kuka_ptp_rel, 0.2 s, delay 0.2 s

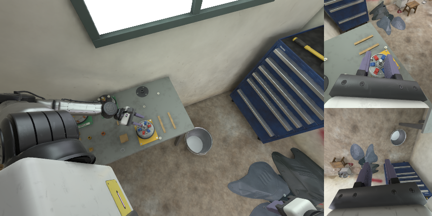R joints 98 56 -105 129 -92 80 -98, 400 -230 428, 0 1 -100, 16 99 1, 35. L joints -47 52 -2 115 116 -17 78, 247 334 168, 60 -59 -53, -76 -63 -17, 35. Torso joints 572. Base. Head 54 65. Camera 195 50 899, 25 34 -91, 81 -58 0

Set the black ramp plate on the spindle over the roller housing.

R: PTP_REL {A1 0.08, A2 0.10, A3 0.02, A4 0.10, A5 0.10, A6 0.09, A7 -0.01}
L: PTP_REL {A1 4.03, A2 12.59, A3 -6.28, A4 -0.12, A5 -15.33, A6 3.31, A7 22.78}
L: GRIP(38.0)
